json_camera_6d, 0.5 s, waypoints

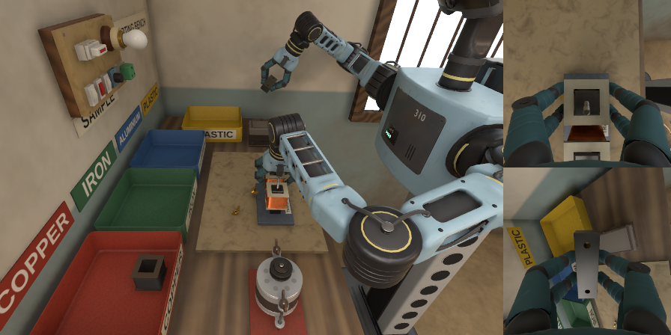R 66 -307 975, -50 57 66, 80 59 10, 23, tips 18 -19 130, 19 20 131, -19 20 131, -19 -19 131. L 67 27 787, -4 50 87, 100 3 3, 52, tips 19 33 131, 19 -35 131, -19 -35 131, -19 34 131. Base. Camera 564, 4 -81 -58
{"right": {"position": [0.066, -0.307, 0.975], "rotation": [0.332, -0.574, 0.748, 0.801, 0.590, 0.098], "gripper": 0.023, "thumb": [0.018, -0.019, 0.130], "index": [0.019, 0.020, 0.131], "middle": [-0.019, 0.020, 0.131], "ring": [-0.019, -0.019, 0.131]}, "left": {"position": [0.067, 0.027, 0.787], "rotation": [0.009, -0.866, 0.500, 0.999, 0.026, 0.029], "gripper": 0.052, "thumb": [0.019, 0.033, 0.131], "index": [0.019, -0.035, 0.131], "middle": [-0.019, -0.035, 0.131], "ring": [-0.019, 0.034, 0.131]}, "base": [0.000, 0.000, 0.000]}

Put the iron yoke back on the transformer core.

{"right": {"position": [0.067, -0.282, 0.948], "rotation": [0.305, -0.589, 0.748, 0.837, 0.541, 0.085], "gripper": 0.008, "thumb": [0.018, 0.006, 0.119], "index": [0.019, -0.022, 0.103], "middle": [-0.019, -0.022, 0.102], "ring": [-0.018, 0.022, 0.105]}, "left": {"position": [0.071, -0.027, 0.723], "rotation": [-0.024, -0.862, 0.506, 0.998, 0.005, 0.057], "gripper": 0.080, "thumb": [0.019, 0.049, 0.131], "index": [0.019, -0.048, 0.131], "middle": [-0.019, -0.049, 0.131], "ring": [-0.019, 0.048, 0.131]}, "base": [0.000, 0.000, 0.000]}
